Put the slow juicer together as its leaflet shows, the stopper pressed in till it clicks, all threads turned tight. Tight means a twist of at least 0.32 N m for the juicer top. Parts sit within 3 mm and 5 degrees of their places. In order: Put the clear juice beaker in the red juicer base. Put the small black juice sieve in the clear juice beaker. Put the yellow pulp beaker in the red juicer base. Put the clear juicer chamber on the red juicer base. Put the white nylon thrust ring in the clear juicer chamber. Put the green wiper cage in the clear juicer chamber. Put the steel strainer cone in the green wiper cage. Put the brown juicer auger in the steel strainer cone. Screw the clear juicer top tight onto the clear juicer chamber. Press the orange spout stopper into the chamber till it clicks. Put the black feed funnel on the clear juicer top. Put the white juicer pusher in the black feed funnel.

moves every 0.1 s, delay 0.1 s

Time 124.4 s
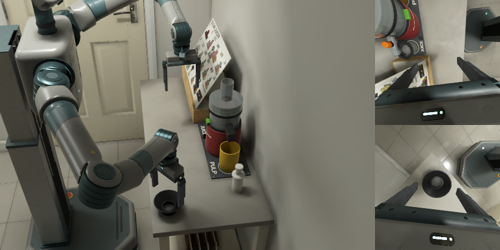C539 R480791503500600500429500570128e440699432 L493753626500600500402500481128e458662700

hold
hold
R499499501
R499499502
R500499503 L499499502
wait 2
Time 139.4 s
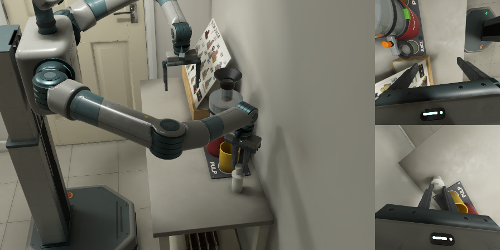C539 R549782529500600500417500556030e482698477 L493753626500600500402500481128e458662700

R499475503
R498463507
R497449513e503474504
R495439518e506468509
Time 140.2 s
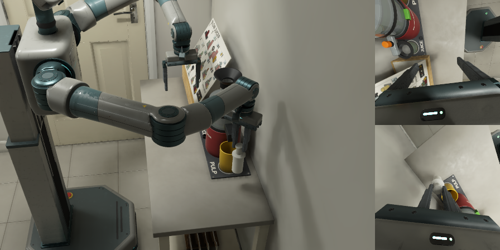C539 R548755536500600500417500556030e484682480 L493753626500600500402500481128e457662700

R493429529
R493429529
R493428529
R493428529
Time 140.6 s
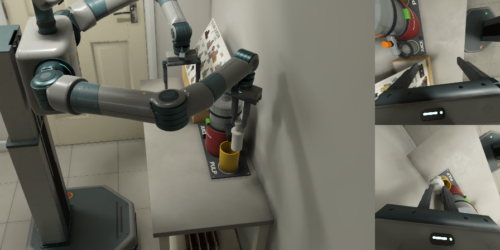C539 R546733545500600500417500556030e486672486 L493754626500600500402500481128e457662700

R493428529
R493429529
R493429529e500459537
R493429529e496452540
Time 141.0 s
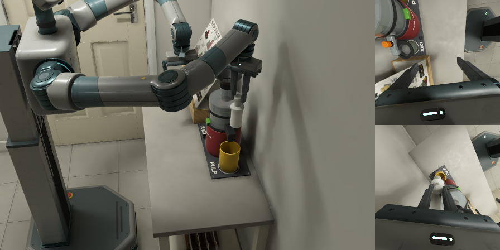C539 R545711554500600500417500556030e486660496 L493754626500600500402500481128e457662700

R493430531e493450544
R492432534e490449548
R491439541e491456554
R490448548
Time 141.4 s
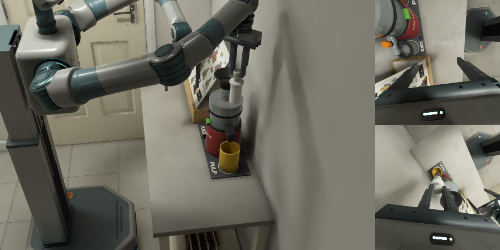C539 R543690564499600500417499556030e484644509 L493754626500600500402500481128e457662700

R489465556
R488482560
R489501555
R491514545
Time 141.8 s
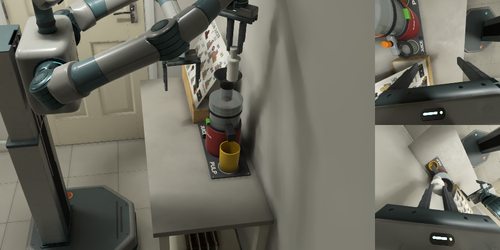C539 R540680581500600500417500556030e482639526 L493753626500600500402500481128e458662700

R493520529
R495521515
R497516505
R498511500
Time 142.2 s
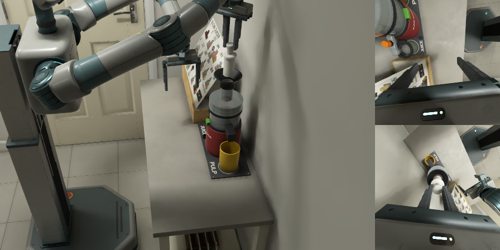C539 R539686591500600500417500556030e484641529 L493754626500600500402500481128e458662700

R498506499
hold
hold
hold
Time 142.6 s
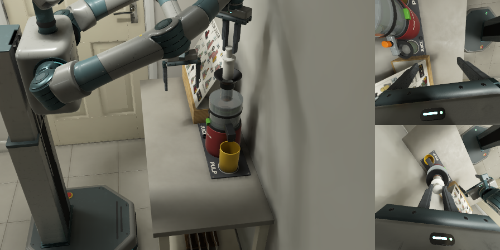C539 R538688591500600500417500556030e484642528 L493753626500600500402500481128e458662700

hold
hold
hold
R498499498
R498500497
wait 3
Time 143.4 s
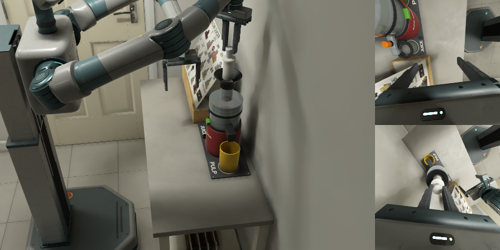C539 R538688590500600500417500556030e484642528 L493753626500600500402500481128e458662700

hold
R499500500498500501500
R499501501497500502500
R499504501496500502500
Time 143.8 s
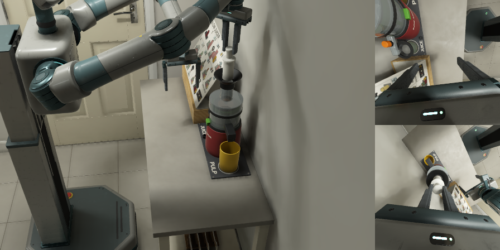C539 R539689590499600499417500556030e484643529 L493753626500600500402500481128e458662700

R499508501497500502500
R499513501498500501500
R499519499
R499527499
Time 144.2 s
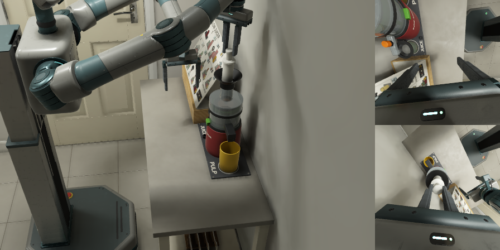C539 R539692591497600496417500556030e485644532 L493754626500600500402500481128e458662700

R499534498
R499547498
R499559498
R501564497
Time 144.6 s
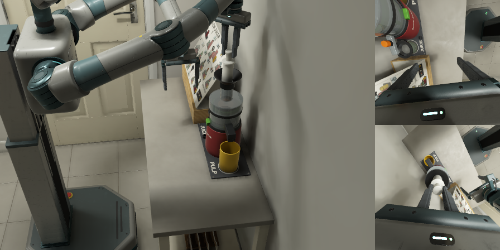C539 R539696592500600497418502557031e486647529 L492753627500600500402500481128e458662700

R499561496
R503487497501500499500 L501500498
R502456499
hold
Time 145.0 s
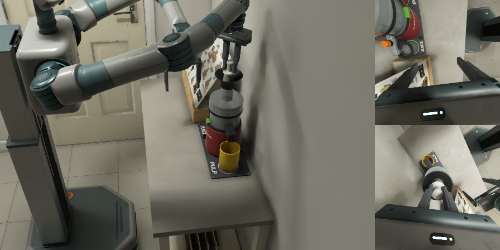C539 R541702591498600498418499557030e487649528 L494754626500600500402500481128e458662700

hold
hold
hold
hold
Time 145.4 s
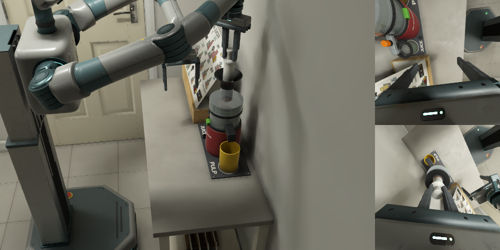C539 R540697592500600497417502556030e486647529 L493754626500600500402500481128e457662700

hold
hold
hold
R497498498501500499500
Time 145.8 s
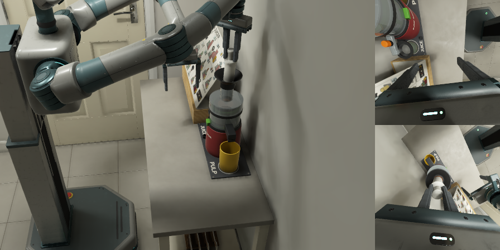C539 R540697591500600498418502556030e486647528 L493754626500600500402500481128e458662700

R497498497502500499500
R496498495504500498500
R495498494504500498500
R495498495504500499500
